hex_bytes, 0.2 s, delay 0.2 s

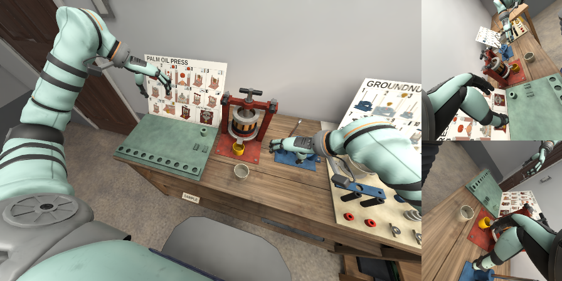R 218 407 221, 9 99 14, -84 0 54, 70, tips 13 -2 105, 18 80 106, 3 81 105. L -191 278 395, 0 100 0, -98 0 -21, 56, tips 13 -5 104, 17 -73 106, 3 -74 105. Base. Head 18 46. Camera 569, -4 81 58, 100 5 0

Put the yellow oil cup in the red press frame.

done
